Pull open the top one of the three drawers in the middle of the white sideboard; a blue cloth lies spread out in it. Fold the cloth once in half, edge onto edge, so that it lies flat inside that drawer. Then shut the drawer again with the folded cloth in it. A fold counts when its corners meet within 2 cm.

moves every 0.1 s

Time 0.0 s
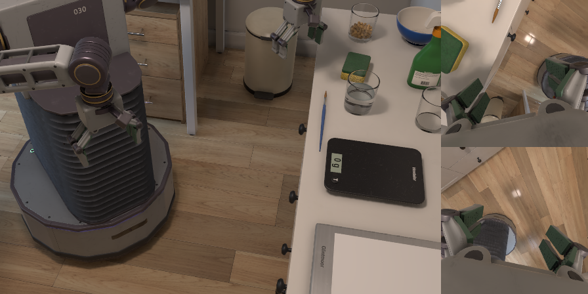C546 R433709461500600500417500445112e334669469 L546710556500600500417500444112e514677649

R499499500 L499498500
L494498496499499499500
L488498488498497497500e502501494
L480500478497494495500
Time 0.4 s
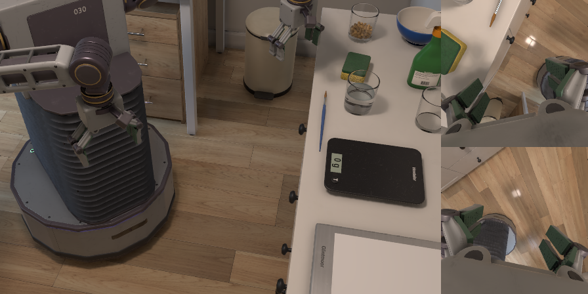C546 R433709461499600500417499445112e334669469 L543710552503600498419501441112e514677648

L474503468495492493500
L471507462493491491500
L472513459493490490460
L476520459493489490460
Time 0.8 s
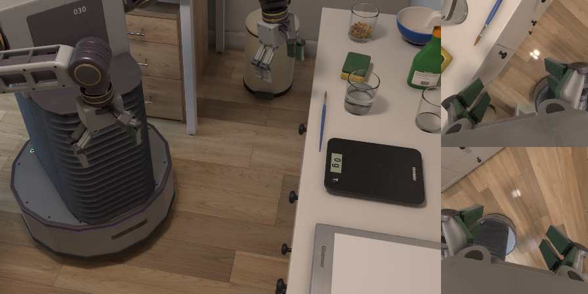C546 R433709461499600500417499445112e334669469 L532715535517598492429507430104e515674641

L480526460492489490460e500488473
L484530462492489490464e499488472
L488532464492489490500e499490468
L491534464492489490500e499493464
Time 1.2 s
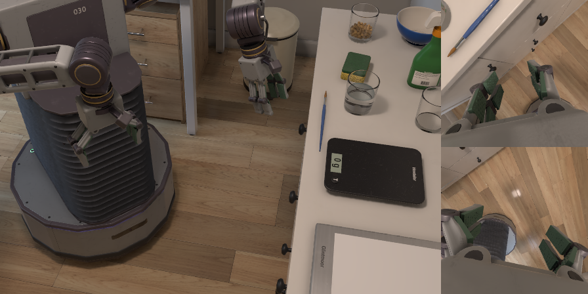C546 R433709461499600500417499445112e334669469 L527729519534593487444509418060e515669629

L493535463492489490500e497494459
L494536463492490490500e495496454
L495536463492490490500
L496535463493490491500
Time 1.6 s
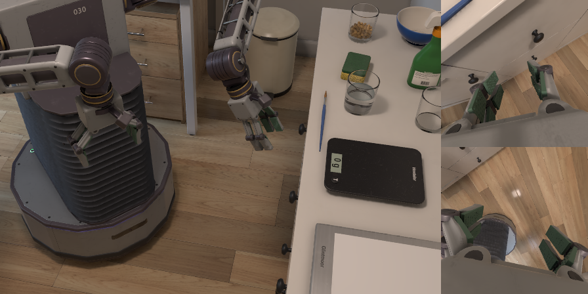C546 R433709461499600500417499445112e334669469 L525745502549585484459507409060e513667610

L498536463493490491500
L499535463493491491500e486512445
R499498501 L499535463494492491500e483516445
L499533464494492492500e481521447
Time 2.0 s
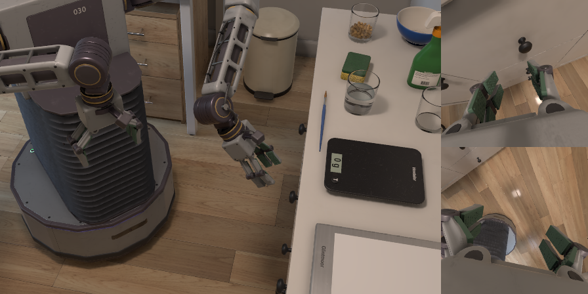C546 R433709461499600500417500445112e334668469 L525761486562577485472504404060e508671587

L500532467494492493500e481525453
L501524473495494494500e485526464
L501516482497496495500e492527477
L501508491498498497500e497521487
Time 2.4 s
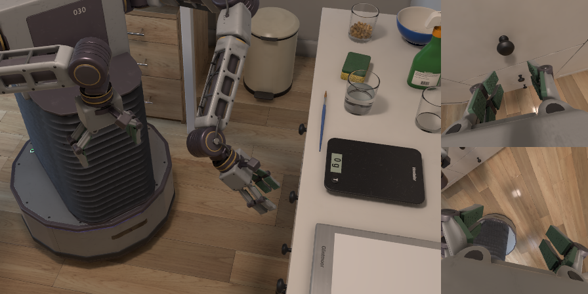C546 R433709461500600500417500445112e334669469 L525771476569571487481501402060e503682572

L502502497e499511494
L501498500499500499500e500504499
L500498501
L500499501500500500492
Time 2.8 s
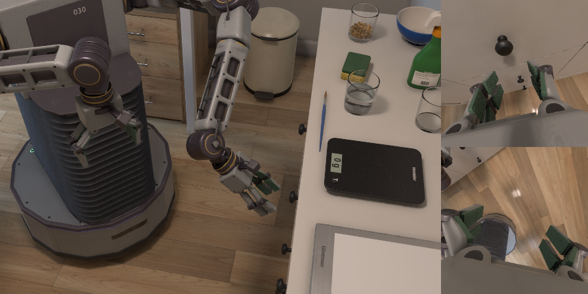C546 R433709461500600500417500445112e334669469 L525771475570571486481500402060e503684571

L505497499
L514495498e505511503
L520494498e507515504
L523495498
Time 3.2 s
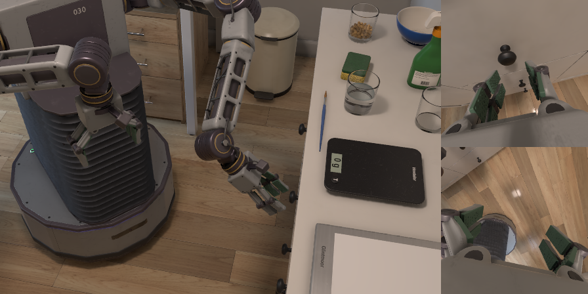C546 R433709461500600500417500445112e334669469 L532770474569571487481500402052e505687573

L521494497499500500500
L518494498
L512496499
hold
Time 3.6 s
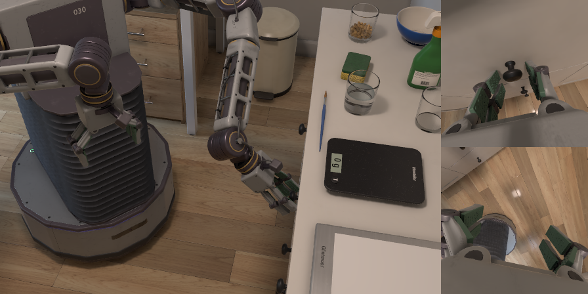C546 R433709461500600500417500445112e334669469 L539769473569571486481500402052e506688574

L500498501
L499498501500500499460
L499498501500500499460
L499499501500500500460
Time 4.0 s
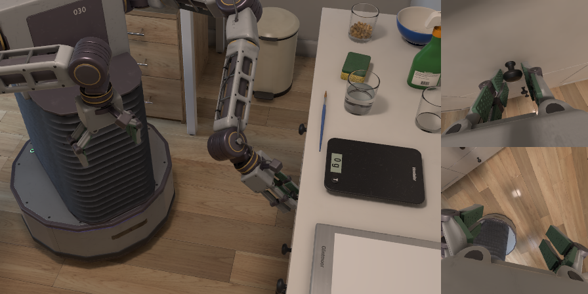C546 R433709461500600500417500445112e334669469 L538769473570570486481500402033e506688574

L500498501500500500462
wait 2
L496498502
L492498503
L483498505
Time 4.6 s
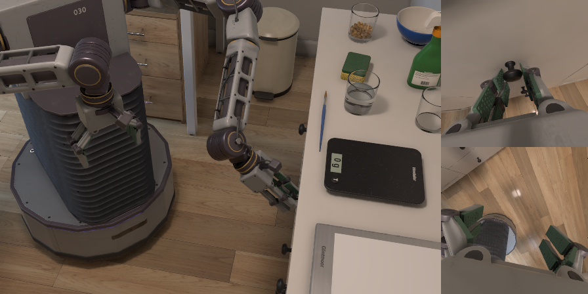C546 R433709461499600500417500445112e334669469 L538769473570570486481500402033e506688574

L474498507
L463498509e495495494
L457498510e494493494
L453498511e494496493
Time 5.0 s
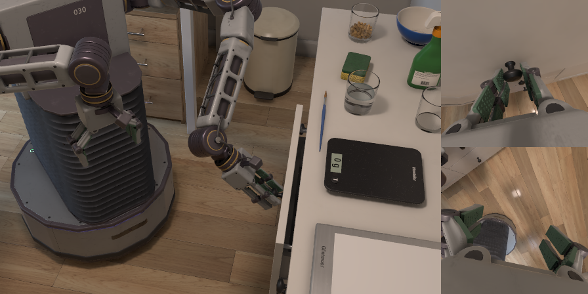C546 R433709461500600500417500445112e334668469 L524769476570570486481500402033e505685574

L451498511e493497492
L451498511e492499490
L451498511e491499489
L451498511e489498487
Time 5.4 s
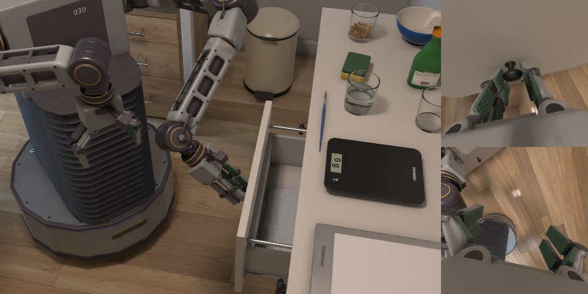C546 R433709461499600500417500445112e334668469 L504769480570570486481499402033e502684570

L450498511e488499486
L450498511e487501485
R499499501 L451498511e485501484
L454498510e484500484
